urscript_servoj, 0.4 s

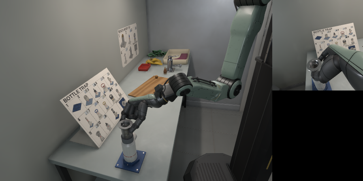R joints -36 4 113 -30 -70 92, 598 274 189, 47 53 -71, 74 -67 0, 18, tips 22 31 148, 22 83 150, 8 54 76, -13 52 67. Torso joints 736. Base. Camera 487 779 617, 11 -88 -47, -99 -7 -10
servoj([-0.6296, 0.0685, 1.9717, -0.5231, -1.2233, 1.6007])
rq_move(216)
set_thumb([0.022, 0.031, 0.148])
set_index([0.022, 0.083, 0.150])
set_middle([0.008, 0.054, 0.076])
set_ring([-0.013, 0.052, 0.067])
set_torso([0.736])
set_base([0.000, 0.000, 0.0000])

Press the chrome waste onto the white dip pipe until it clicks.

servoj([-0.6299, 0.0790, 1.9477, -0.5160, -1.2326, 1.5984])
rq_move(248)
set_thumb([0.023, 0.065, 0.136])
set_index([0.026, 0.048, 0.138])
set_middle([0.008, 0.053, 0.077])
set_ring([-0.013, 0.051, 0.068])
set_torso([0.734])
set_base([0.000, 0.000, 0.0003])
